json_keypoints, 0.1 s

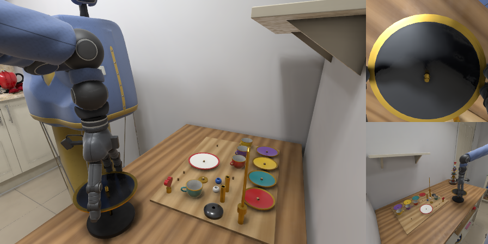R 528 -352 117, -1 0 -100, -59 80 0, 152, tips 0 -94 175, 15 90 178, -15 90 177. Base. Camera 954 -622 475, -50 79 -35, 85 53 -1
{"arm": {"points": [528.5, -351.6, 236.8, 578.9, -421.5, 116.8, 476.7, -282.8, 116.8], "thumb": [0.0, -94.1, 175.3], "index": [15.2, 90.1, 177.5], "middle": [-15.2, 90.5, 176.9]}, "base": [0.0, 0.0, 0.000]}

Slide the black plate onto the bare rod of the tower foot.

{"arm": {"points": [529.0, -351.5, 199.8, 578.0, -419.2, 79.9, 478.9, -284.7, 79.8], "thumb": [0.0, -78.7, 181.0], "index": [15.2, 78.4, 181.5], "middle": [-15.2, 77.5, 181.0]}, "base": [0.0, 0.1, 0.000]}
